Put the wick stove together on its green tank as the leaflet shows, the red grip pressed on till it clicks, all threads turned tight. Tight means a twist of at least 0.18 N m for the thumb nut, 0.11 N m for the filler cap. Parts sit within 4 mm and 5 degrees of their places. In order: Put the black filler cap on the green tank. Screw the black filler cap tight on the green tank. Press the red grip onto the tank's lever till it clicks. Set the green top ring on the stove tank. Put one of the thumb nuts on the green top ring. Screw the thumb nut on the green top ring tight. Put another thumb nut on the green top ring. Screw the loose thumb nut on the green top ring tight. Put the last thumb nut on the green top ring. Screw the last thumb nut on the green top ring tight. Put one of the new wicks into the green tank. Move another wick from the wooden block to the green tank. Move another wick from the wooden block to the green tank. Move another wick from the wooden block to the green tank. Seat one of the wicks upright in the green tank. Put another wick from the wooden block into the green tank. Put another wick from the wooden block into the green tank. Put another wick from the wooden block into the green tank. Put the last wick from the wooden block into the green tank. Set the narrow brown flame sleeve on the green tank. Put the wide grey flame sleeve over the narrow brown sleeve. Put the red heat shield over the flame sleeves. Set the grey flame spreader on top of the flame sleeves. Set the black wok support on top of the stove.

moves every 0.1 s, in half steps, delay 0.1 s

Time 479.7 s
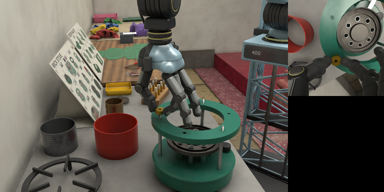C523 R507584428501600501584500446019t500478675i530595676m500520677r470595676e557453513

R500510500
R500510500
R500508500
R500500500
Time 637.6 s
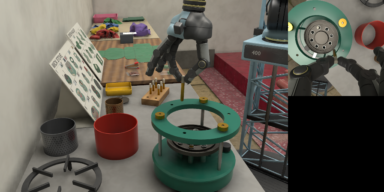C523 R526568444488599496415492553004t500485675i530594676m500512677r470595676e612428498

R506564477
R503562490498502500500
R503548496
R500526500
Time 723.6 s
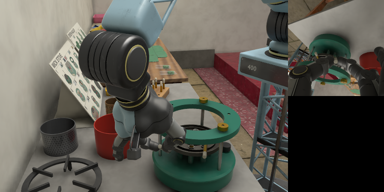C523 R505588391526587541405515529005t500484675i530595676m500512678r470597676e543460434

R506440523449484506500
R510440531451482506500
R512444531451480508500
R514446531453478508500
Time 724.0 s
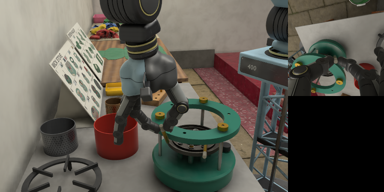C523 R506576394518598511402517510005t500484675i530595676m500512678r470597676e551442457

R513448535457476509500e572438586
R517458541461474511500e581444569
R524466548463474511500e582450559
R530476558469472512500e572460556
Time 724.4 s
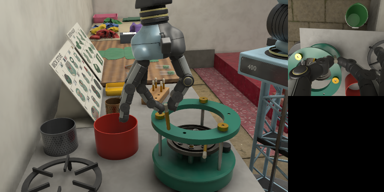C523 R510567401511598485401509488005t500484675i530595676m500512678r470597676e566428474

R531486565477468512500e560470553
R537498567485462511500e551478546
R541502571491456511500
R539508569495458510500
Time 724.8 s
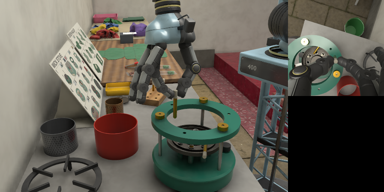C523 R516564414508596472407497464005t500484675i530595676m500512678r470597676e579421485

R533516561497464508500
R524528548498472506500
R517540535500476506500
R510552521500484504500
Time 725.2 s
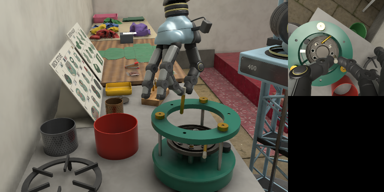C523 R523568425509595471419490443005t500484675i530595676m500512678r470597676e585419490

R501562508
R498560502
R496550500
R498536498
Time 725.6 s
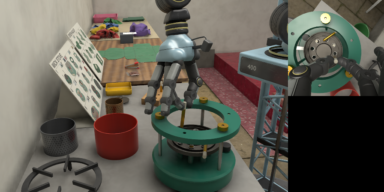C523 R523580427509595471422489439005t500484675i530595676m500512678r470597676e576423491

R498530498
R498520500
hold
hold
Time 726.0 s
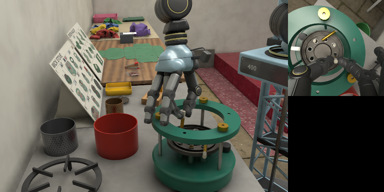C523 R523586427509595471422489439005t500484675i530595676m500512678r470597676e569426491

R500500500
R498512498500498498500
R496522494498498498500
R496524496
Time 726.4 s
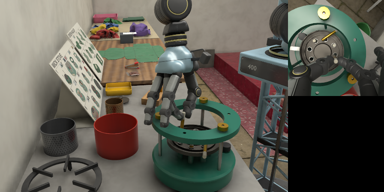C523 R523587427510595472422490438005t500484675i530595676m500512678r470597676e568426491

R498518498t500506498i500499500m500490496
R500514500t500502500m500497499
R500512500t500499500i500501500m500501500
R500506500i500501500
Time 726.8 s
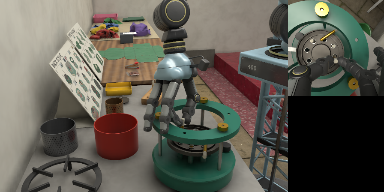C523 R522591426510595471422489438006t500484675i530594676m500513678r470597676e563429491

Rt500499500
Rt500499500m500500499
Rt500498500m500501500
Rm500501500
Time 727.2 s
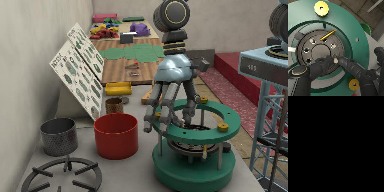C523 R522592426510595471422489438008t500483675i530596676m500514678r470597676e562429491

Rm500501500
Ri500511494m500503500r500510494
Ri500517491r500516490
Ri500517490r500520487
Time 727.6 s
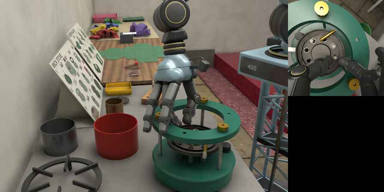C523 R522592426510595471422489438012t500481675i530601673m500516678r470602673e562429491

R500496500i500516489r500517488
R500482500i500512491r500511491
R500464500t500499501i500509492r500507494
R500448496
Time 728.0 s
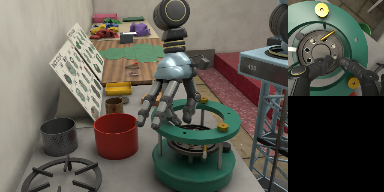C523 R522589426510595471422489438013t500481675i530621660m500517678r470621660e563428491

R503442488500500498500t500498500i500502498m500502500r500503498
R504444476504504496500t500498500i500503497
R505454464510510495500i500503497
R506468452518514495500i500503497e515496465
